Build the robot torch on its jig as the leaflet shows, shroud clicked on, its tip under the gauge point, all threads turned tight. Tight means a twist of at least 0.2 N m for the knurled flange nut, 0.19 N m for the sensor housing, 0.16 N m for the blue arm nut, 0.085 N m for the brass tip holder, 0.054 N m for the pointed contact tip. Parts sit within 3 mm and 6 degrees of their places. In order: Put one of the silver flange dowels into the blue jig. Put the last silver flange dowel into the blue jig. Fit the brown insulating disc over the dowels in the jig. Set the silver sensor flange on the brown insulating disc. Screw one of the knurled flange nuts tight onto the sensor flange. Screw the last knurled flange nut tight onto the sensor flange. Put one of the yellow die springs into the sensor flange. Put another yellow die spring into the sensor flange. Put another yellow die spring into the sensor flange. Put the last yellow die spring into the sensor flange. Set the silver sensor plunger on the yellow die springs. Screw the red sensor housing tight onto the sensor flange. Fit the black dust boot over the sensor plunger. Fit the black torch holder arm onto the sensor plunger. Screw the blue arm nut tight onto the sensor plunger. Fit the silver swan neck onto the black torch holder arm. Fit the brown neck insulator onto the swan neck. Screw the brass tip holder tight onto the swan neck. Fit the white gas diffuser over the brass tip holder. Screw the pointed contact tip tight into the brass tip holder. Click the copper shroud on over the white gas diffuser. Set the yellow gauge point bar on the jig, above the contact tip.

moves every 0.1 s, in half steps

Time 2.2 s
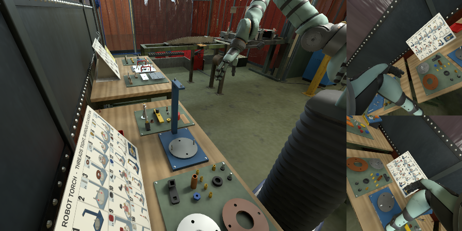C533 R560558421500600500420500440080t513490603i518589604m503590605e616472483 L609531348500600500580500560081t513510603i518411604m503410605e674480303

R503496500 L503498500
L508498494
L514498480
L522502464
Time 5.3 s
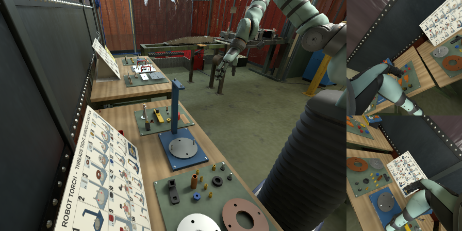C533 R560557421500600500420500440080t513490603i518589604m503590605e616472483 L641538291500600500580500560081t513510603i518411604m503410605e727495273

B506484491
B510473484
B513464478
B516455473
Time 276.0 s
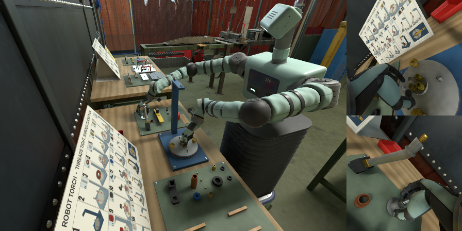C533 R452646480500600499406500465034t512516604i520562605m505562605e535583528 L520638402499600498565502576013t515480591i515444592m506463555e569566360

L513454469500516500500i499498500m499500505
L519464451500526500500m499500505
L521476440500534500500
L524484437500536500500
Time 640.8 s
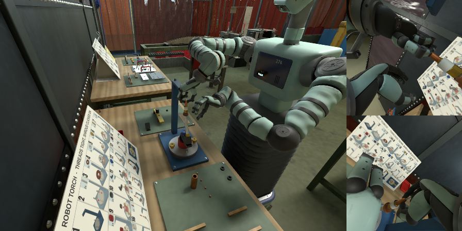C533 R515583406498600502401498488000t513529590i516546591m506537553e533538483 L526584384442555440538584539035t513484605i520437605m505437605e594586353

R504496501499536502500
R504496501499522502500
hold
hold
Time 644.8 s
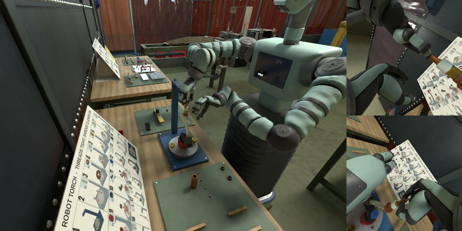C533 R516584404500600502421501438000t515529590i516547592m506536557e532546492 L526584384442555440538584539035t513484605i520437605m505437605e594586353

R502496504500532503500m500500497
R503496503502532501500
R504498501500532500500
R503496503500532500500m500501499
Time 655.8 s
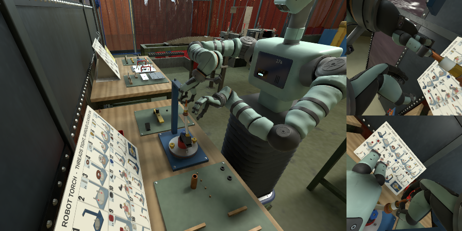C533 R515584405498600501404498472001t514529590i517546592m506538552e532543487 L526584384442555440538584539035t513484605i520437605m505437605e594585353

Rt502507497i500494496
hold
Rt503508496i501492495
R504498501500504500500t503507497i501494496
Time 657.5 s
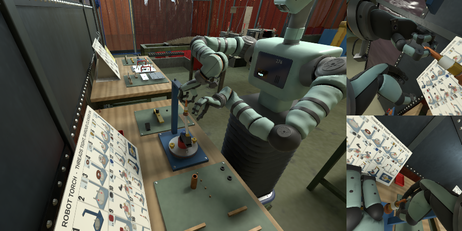C533 R516584406497600500401497514001t514528590i516547592m506538552e535536477 L526585383442557441540582540035t513484605i520437605m505437605e595585352

R503494500501500498500t500499500i500502500 L502520481509506486500e515498479
R502492501t500498500i499502500 L502528476512508482500e520494470
R502480501t500497500i499503500 L500536472515512479500
R505464504t500495500i499506499m500500502 L499542466516514474500
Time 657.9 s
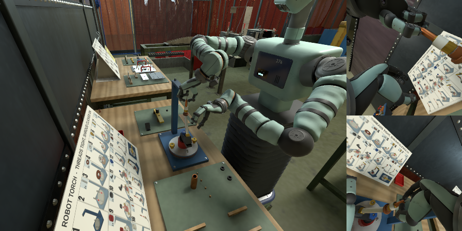C533 R516581406498600501401498514005t513525590i515550592m506538552e535535477 L526593377448570452555571544035t513484605i520437605m505437605e598583345

R513452513500498500500t500497500i499505500m500499505 L499544463517512473500
R527448524500496500500t501499500m500498506 L501542464517512473500
R549464548500492500500t501501500i500502500m500499506e494470542 L501542467519514474500e517452454
R568486569500490500500i500501500m500500505e490478559 L499544466519514474500e517450457
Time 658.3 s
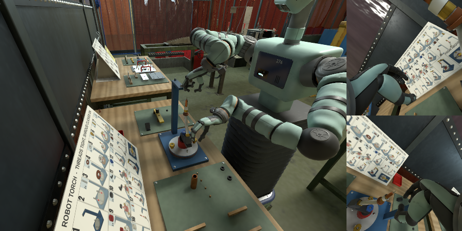C533 R524573413497600500400497509008t514524590i515554591m506536559e535527483 L526605369459585467572552546035t513484605i520437605m505437605e603574335

R567502583501488498500 L499544466517514473500e518456466
R556510590503488497500 L498542465517514473500
R531522595501488496500m500500501 L498544465517512473500
R507532599503488497500 L498546465518512471500
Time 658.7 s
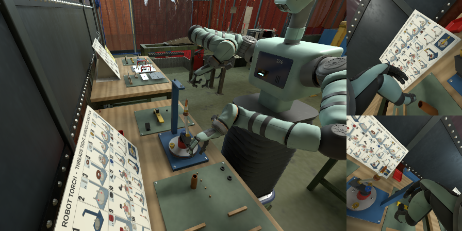C533 R533576433498600500400498499009t514524590i515555591m506536562e533525501 L526616361476595482585530543035t513484605i520437605m505437605e607567328

R487538598501488498500e504554609 L497546466518514471500
R474542595501488498500e513568617 L497544466519514474500
R466544591501490498500e526566617 L498538470516512477500
R463548586501490498500 L499532473514510480500
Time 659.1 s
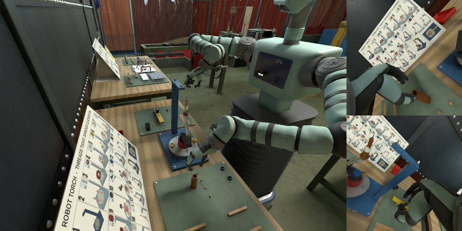C533 R526586453499600500400499490008t514524590i515555591m506536562e536538526 L525626355494600496593507537035t513484605i520437605m505437605e610563325

R455550577501490498500 L501522480509506486500
R446554569500490500500 L501514486508504491500
R437556557502490501500 L501506493
R431558547502490501500
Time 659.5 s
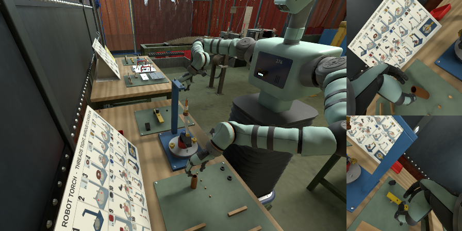C533 R513599467499600501402500482008t514524590i515555591m506536562e546547544 L525630352500600500594500534035t513484605i520437605m505437605e609562325

R427560541500490500500
R427560539499490502500
R427560539499490502500
R427558539499490502500
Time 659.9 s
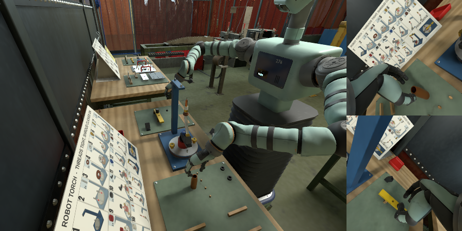C533 R499611475500600501403500475008t514524590i515555592m506536562e550552549 L525630352500600500594500534035t513484605i520437605m505437605e609562325

R426560537497490500500
R427560536498490499500
R434552534499492502500
R443544528499494502500
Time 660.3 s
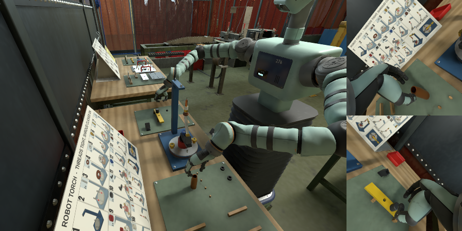C533 R481626485501600501405501468008t514524590i515555592m506536562e549558547 L525630352500600500594500534035t513484605i520437605m505437605e609562325

R458534520499496502500
R473520511499496502500
R489508504
hold
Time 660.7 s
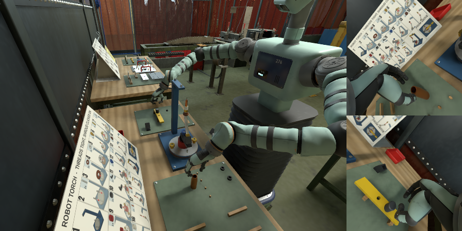C533 R475631487500600500406500465008t514524590i515555592m506536562e548561544 L525630352500600500594500534035t513484605i520437605m505437605e609562325

hold
R501496498
hold
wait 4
R503496497
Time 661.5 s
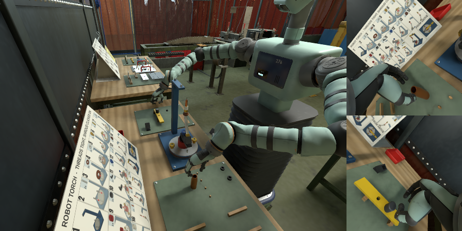C533 R475631487500600500406500465008t514524590i515555592m506536562e548561544 L525630352500600500594500534035t513484605i520437605m505437605e609562325

hold
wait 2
Rt500499501i500501502m500500501
Rt500495507i500508509m499501510
Rt500483513i500521513m498509527
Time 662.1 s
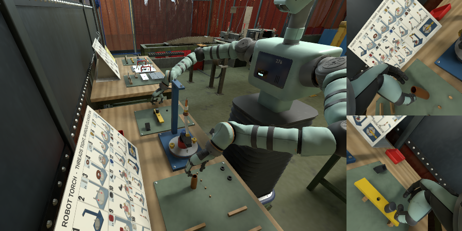C533 R475631487500600500406500465014t514521594i514560598m505536568e548562544 L525630352500600500594500534035t513484605i520437605m505437605e609562325

Rt500473513i502529510m499534540
Rt501473507i505525504m500550532
Rt499480500m501539516
Rt498490498i504505499m502523502
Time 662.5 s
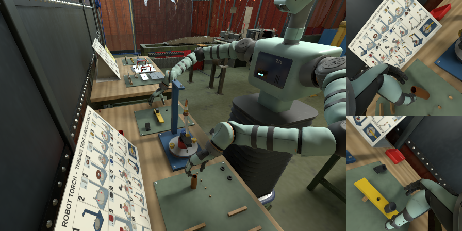C533 R475631487500600500406500465077t515494604i518588605m504579606e548562544 L525630352500600500594500534035t513484605i520437605m505437605e609562325

Rm501511500
hold
hold
hold
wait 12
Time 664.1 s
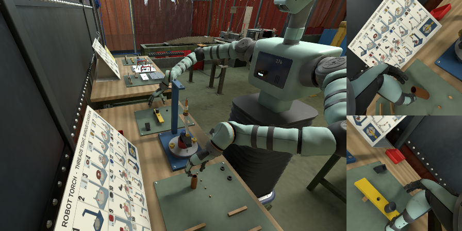C533 R475631487500600500406500465080t513489603i520589604m505590606e548562544 L525630352500600500594500534035t513484605i520437605m505437605e609562325

Rt500509501i500493501m500496499 L503508500
Rt500514501i500487501m500491499 L503520500
Rt500516501i500486501m500489500 L501530498
Rt500513500i500488500m500487500 L503536497e494518511
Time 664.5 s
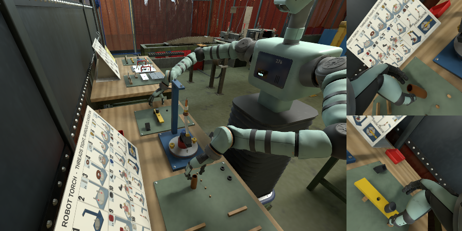C533 R475631487500600500406500465061t513504604i520576605m505580605e548562544 L525635352500600500594500534035t513484605i520437605m505437605e609565326

Rt500513500i500488500m500488500 L503532500e495516509
Rt500507500i500489500m500488500 L503524500e496514507
Rt500507500i500495500m500489500 L503512500
Ri500496500m500495500
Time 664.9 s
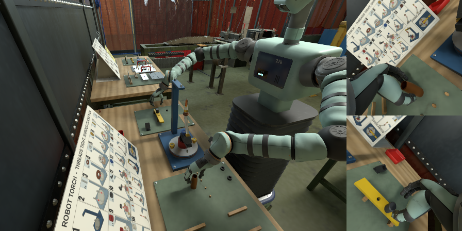C533 R475631487500600500406500465039t513514604i520565605m505566605e548562544 L525640352500600500594500534035t513484605i520437605m505437605e609568328

Rt500499500i500499500
Rt500505499i500495499m500498499
Rt500501500i500499500m500498500 L503498500
Rt500505500i500497500m500497500
Rt500499500i500501500m500499500
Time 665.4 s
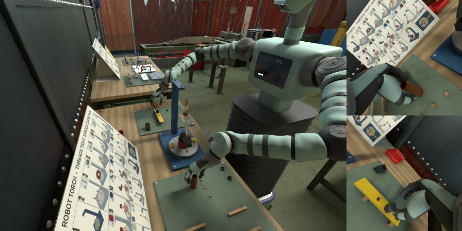C533 R475631487500600500406500465033t513517604i520562605m505563605e548562544 L525640352500600500594500534035t513484605i520437605m505437605e609568328

Rt500499500i500501500
Lt500496500i500502500m500502500
Lt500494500i500504500m500505500
Li500504500
Lt500495500i500504500m500505500
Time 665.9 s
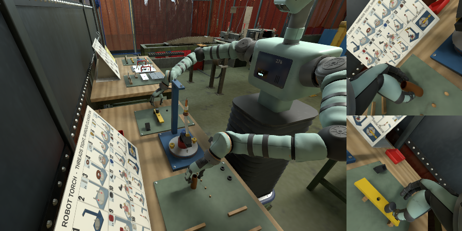C533 R475631487500600500406500465034t513516604i520563605m505563605e548562544 L525640352500600500594500534027t513480605i520440605m505441605e609568328

Lt500495500i500504500m500505500
Lt500495500i500504500m500505500
Lt500496500i500504500m500505500
Lt500495498i500501499m500502499
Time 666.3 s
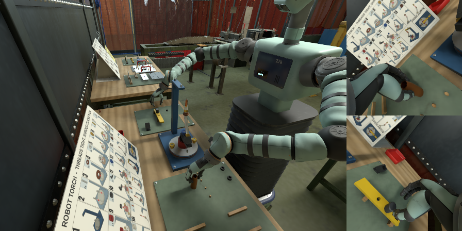C533 R475631487500600500406500465034t513516604i520563605m505563605e548562544 L525640352500600500594500534019t513477605i520444605m505445606e609568328

Lt501484495i499506498m500507497
Lt503474489i498511496m499511494
R503498500 Lt503472488i498513496m499513494
R503508500502502501500 L502494501i498514496m499514494
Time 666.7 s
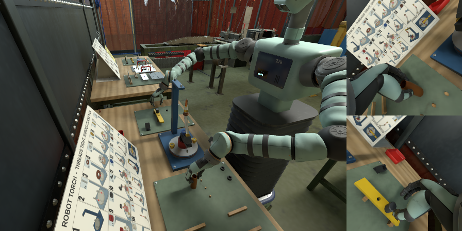C533 R475631487500600500406500466034t513516604i520563605m505563605e548562544 L525640352500600500594500534016t513473604i519444605m504445605e609568328

R501518498 L502490501
R501530498500502500500 L503486500
R502536501 L503478500m500515493
R503532500 L502458504
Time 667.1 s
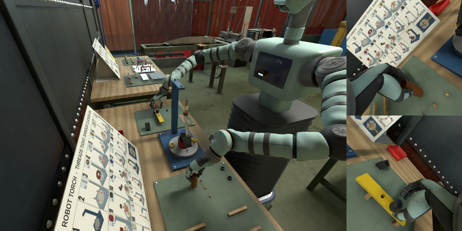C533 R475639487500600500406500467034t513516604i520563605m505563605e547566542 L525637352500600500594500534016t513473604i519444605m504445605e609566327

R503524500 L501438508500502500500
R503512500 L499418520
L497404529500502500500
L496396536
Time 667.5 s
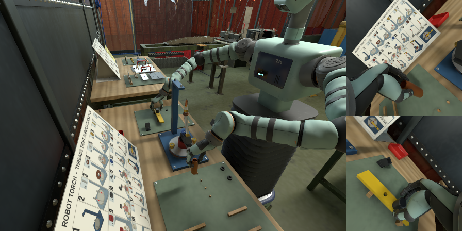C533 R475641487500600500406500467034t513516604i520563605m505563605e548568540 L524621356500600500594500533016t513473604i519444605m504445605e608558325

L496394536500502500500e480442502
L495394540t501474489m501514493
L496394543501502498500
L495396547501502498500
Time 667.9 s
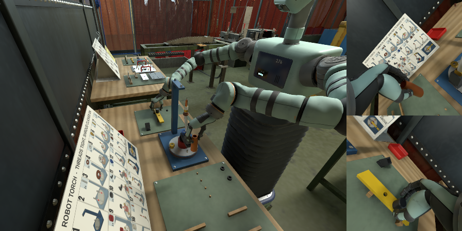C533 R475641487500600500406500467034t513516604i520563605m505563605e548568540 L523596366500600501595500532016t513473604i519445605m505445605e604546326

L494400552500502500500
L493402556500504500500
L493404559
L493404562500502500500
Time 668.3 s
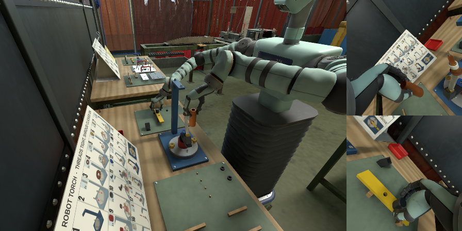C533 R475641487500600500406500467034t513516604i520563605m505563605e548568540 L521577377500600500595500530016t512473604i520445605m505445605e598534331

L493408562500504500500
L492412566
L493420572500504500500
L491448578
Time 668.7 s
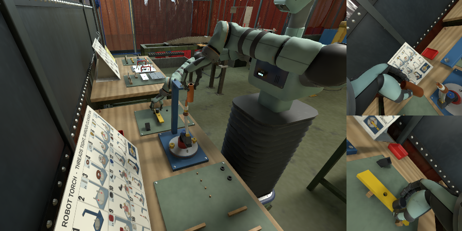C533 R475641487500600500406500467034t513516604i520563605m505563605e548568540 L519557394500600500596500527016t512473604i520445605m505445605e590523341

L491478578502504501500
L496502556
L498516527
L501512508
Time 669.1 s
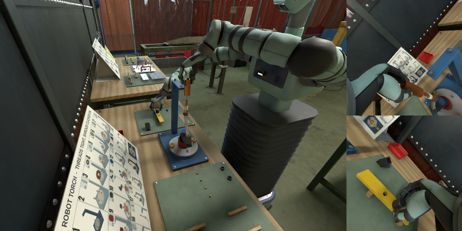C533 R475642487500600500406500467034t513516604i520563605m505563605e548568540 L517559405500600501597500526016t512473604i520445605m505445605e584521350

hold
hold
Lt504474489m500515493
hold
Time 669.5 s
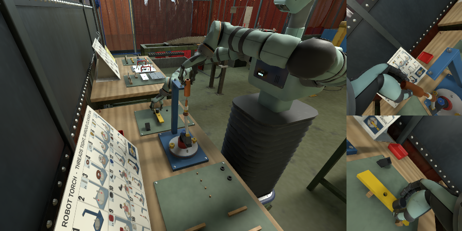C533 R475641487500600500406500467034t513516604i520563605m505563605e548568540 L517559405500600501597500526016t512473604i520445605m505445605e584521350

hold
L504496498
hold
hold
hold
hold
L504496498
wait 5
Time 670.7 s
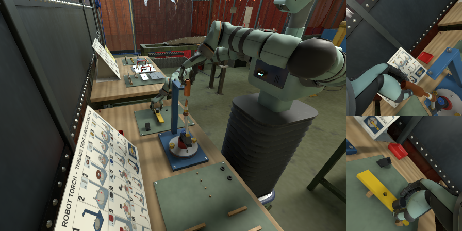C533 R475641487500600500406500467034t513516604i520563605m505563605e548568540 L517559405500600501597500526016t512474604i520445605m505445605e584521350

L506498499499500502500
L507498501496500502500
L506498502495500503500
L506502502495500506500
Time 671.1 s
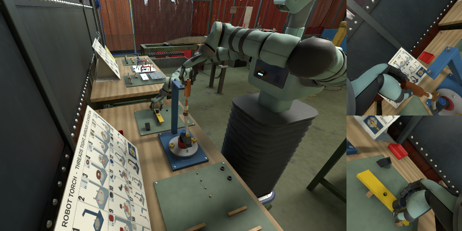C533 R475641487500600500406500467034t513516604i520563605m505563605e548568540 L517559405498600498597502526016t512474604i520445605m505445605e584521350

L507514501
L506526499497500500500
L503534500
L501534498
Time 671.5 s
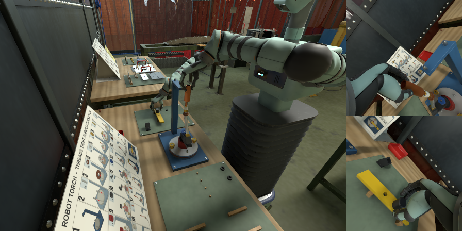C533 R475641487500600500406500467034t513516604i520563605m505563605e548568540 L518566406497600496597504526016t512474604i520445605m505445605e583524350

L503530500
L504524498
L504510498t504475489i498514495m499516492
L506500499502500501500
